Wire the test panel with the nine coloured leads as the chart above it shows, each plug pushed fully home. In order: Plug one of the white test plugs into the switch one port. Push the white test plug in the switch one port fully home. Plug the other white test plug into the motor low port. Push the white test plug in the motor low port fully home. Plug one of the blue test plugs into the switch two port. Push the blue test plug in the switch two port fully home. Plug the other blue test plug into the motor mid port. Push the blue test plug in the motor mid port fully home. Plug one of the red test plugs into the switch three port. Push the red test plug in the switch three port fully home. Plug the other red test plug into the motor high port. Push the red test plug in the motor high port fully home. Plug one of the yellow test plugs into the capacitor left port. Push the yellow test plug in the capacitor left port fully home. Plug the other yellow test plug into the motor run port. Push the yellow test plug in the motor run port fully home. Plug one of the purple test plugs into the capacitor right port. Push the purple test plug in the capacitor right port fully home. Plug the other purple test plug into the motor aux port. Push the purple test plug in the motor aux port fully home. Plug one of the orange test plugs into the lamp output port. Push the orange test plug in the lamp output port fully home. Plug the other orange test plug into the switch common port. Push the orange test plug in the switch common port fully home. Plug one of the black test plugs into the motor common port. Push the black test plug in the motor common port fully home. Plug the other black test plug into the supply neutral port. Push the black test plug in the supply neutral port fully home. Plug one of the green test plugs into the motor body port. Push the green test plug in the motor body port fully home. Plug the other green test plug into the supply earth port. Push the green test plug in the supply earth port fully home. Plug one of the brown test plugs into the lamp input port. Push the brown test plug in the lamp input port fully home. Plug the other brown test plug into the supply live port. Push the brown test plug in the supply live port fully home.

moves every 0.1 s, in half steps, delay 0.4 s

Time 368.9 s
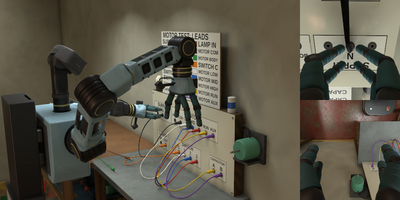C512 R524578545500600500454500589112t519434631i519566631m481566631r481434631e462551511 L508615722587521545454500589022t519520631i519481631m481483631r481517631e390610730

L492498497
L488496493
L472488487498500503500
L460480480496502509500
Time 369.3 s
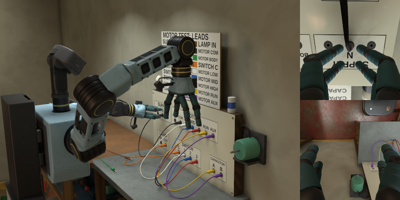C512 R524578545500600500454500589112t519434631i519566631m481566631r481434631e461552511 L507615722587521545454500589023t519519631i519480631m481481631r481519631e390610730

L445470473490506520500
L433464469488512529500
L423468469488526536500
L419478468488542539500
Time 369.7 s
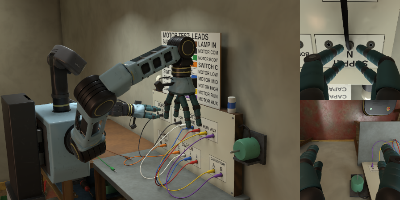C512 R524578545500600500454500589112t519434631i519566631m481566631r481434631e461552511 L505614721587521545454500589022t519519631i519481631m481481631r481519631e389609730

L416492469489556537500
L416502469492566534500
L414514468495572526500
L415526466496576522500e409484454
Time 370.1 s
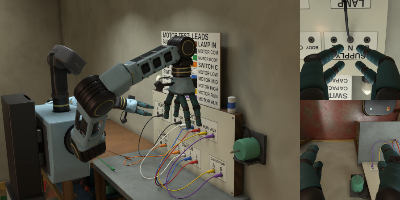C512 R524578545500600500454500589112t519434631i519566631m481566631r481434631e461552511 L495610717585536538459499591022t519519631i519481631m481481631r481519631e381604729

L418540466498580516500e429494458
L419550464500582513500
L419558461500580510500
L419568458501576508500
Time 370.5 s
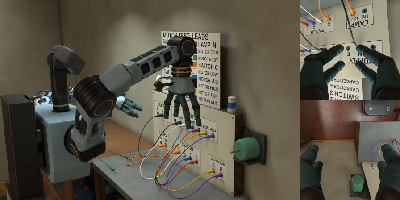C512 R523578545500600500454500589112t519434631i519566631m481566631r481434631e462552511 L481611711583555508492498600022t519519631i519481631m481481631r481519631e363597723

L417578457501568506500
L418588456500560503500
L421596455499554502500
L427598457499548502500
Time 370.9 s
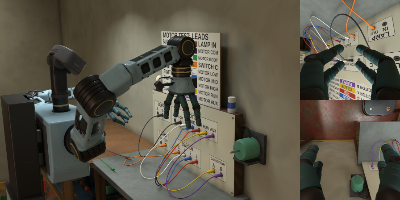C512 R524578545500600500454500589112t519434631i519566631m481566631r481434631e462551511 L468620704573562472536499593022t519519631i519481631m481481631r481519631e352596717

L443594462499538502500
L461590468500528503500
L481582476
L494572481
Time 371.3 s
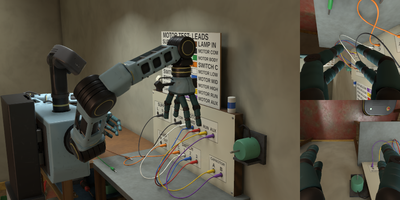C512 R523578545500600500454500589112t519434631i519566631m481566631r481434631e462551511 L454634697558564449567499575022t519519631i519481631m481481631r481519631e347597713

L500554487
L502538491
L501520496
L500510497
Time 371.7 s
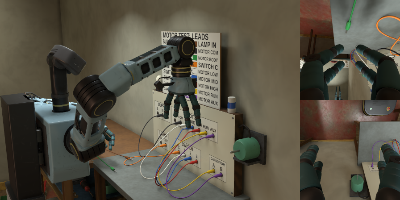C512 R523578545500600500454500589112t519434631i519566631m481566631r481434631e462551511 L447649691547564439579500561022t519519631i519481631m481481631r481519631e347597713

hold
hold
hold
L504504495
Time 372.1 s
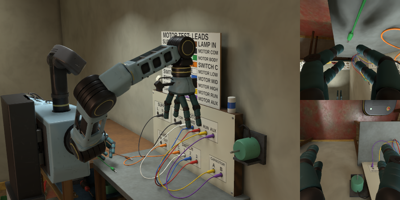C512 R524578545500600500454500589112t519434631i519566631m481566631r481434631e462551511 L447657689546564439580500560022t519519631i519481631m481481631r481519631e350597715

L508510489
L517522478500498500500
L523530470500496500500
L524536468
L521534473500496500500
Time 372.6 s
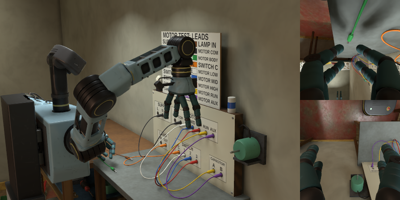C512 R523578545500600500454500589112t519434631i519566631m481566631r481434631e462551511 L447657689546564439580500560022t519519631i519481631m481481631r481519631e350597715

L514530481
L508526489t500496500i500504500m500503500r500496500
L503520492501498498500t500496499i500506499m500505499r500495499
L501514496t500497500i500503500m500503500r500497500
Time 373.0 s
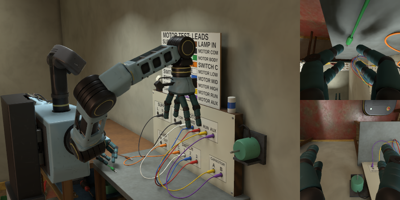C512 R524578545500600500454500589112t519434631i519566631m481566631r481434631e462551511 L451662685547564439579501561022t519519631i519481631m481481631r481519631e354599718

Lt500496499i500506498m500505499r500495498
Lt500494498i500510497m500508497r500491497
Lt500491497i500514495m500512495r500487495
Lt500492497i500514495m500511496r500489496
